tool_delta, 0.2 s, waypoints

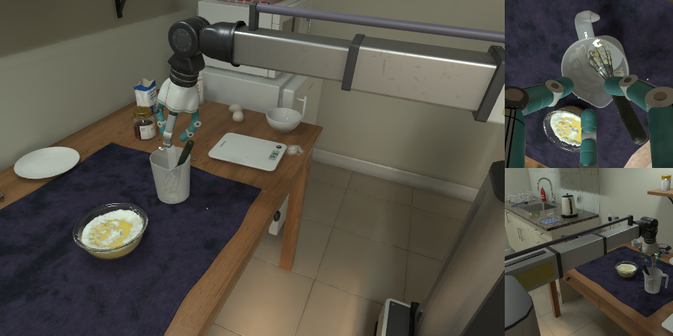R -173 413 740, -25 96 9, 79 25 -56, 37, tips 0 -26 146, 23 13 147, -23 13 146. Camera 598, 3 56 83, 100 -5 0

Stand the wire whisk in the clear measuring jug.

R499502492510500500517t500490500i509505500m491506500
